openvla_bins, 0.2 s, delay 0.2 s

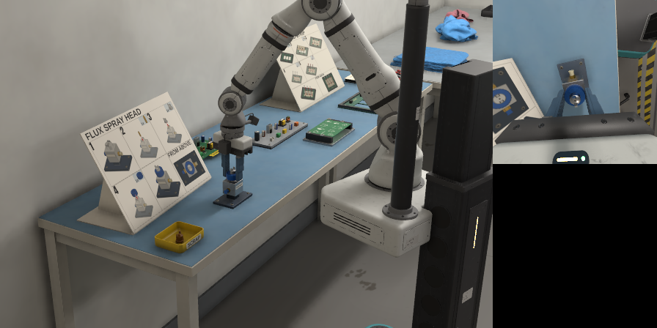R -40 29 2108, 0 92 39, 78 24 -58, 38. Camera 918, 0 -92 -38

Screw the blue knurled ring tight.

128 128 128 128 207 160 65
